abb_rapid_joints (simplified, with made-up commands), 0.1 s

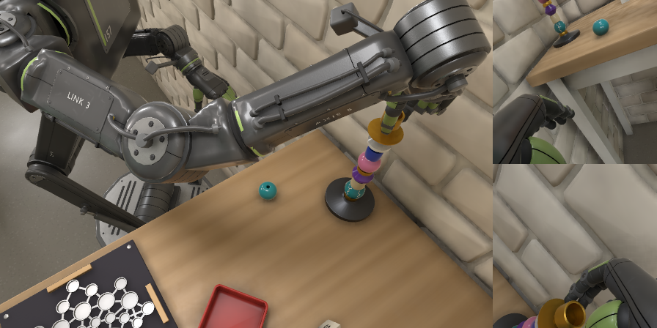R joints 90 31 -52 51 87 -91 -37, 622 -239 1163, -1 -2 -100, 56 83 -2, 23, tips 15 27 124, 23 66 125, 6 64 124, -10 42 56, -22 42 51. L joints -25 3 -30 136 -1 -60 1, 289 -7 862, 16 -28 -95, -87 41 -27, 96, tips 15 12 123, 21 -106 124, 4 -106 125, -13 -107 122, -28 -104 102. Torso joints 457. Base. Camera 434 -613 1553, -6 56 -83, 99 11 1
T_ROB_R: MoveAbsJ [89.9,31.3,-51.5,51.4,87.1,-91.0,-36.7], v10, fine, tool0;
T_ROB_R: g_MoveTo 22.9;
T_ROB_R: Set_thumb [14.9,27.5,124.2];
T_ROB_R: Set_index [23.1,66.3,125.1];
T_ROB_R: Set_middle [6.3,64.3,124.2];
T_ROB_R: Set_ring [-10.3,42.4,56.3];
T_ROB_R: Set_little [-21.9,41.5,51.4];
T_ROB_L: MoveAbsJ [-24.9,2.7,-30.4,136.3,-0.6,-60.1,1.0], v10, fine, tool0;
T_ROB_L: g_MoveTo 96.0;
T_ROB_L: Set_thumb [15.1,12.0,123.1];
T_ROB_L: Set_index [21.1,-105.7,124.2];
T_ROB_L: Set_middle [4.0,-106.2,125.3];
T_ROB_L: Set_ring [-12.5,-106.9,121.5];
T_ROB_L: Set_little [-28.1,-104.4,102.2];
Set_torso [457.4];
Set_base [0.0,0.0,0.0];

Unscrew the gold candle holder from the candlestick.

T_ROB_R: MoveAbsJ [92.1,27.3,-50.7,40.8,90.0,-95.8,-51.3], v500, fine, tool0;
T_ROB_R: g_MoveTo 9.0;
T_ROB_R: Set_thumb [14.9,28.5,124.2];
T_ROB_R: Set_index [23.1,65.4,125.1];
T_ROB_R: Set_middle [6.3,63.3,124.2];
T_ROB_R: Set_ring [-9.3,42.4,56.3];
T_ROB_R: Set_little [-21.2,40.7,52.1];
T_ROB_L: MoveAbsJ [-25.0,2.7,-30.5,136.3,-0.7,-60.1,1.0], v10, fine, tool0;
Set_base [-0.1,0.1,0.0];
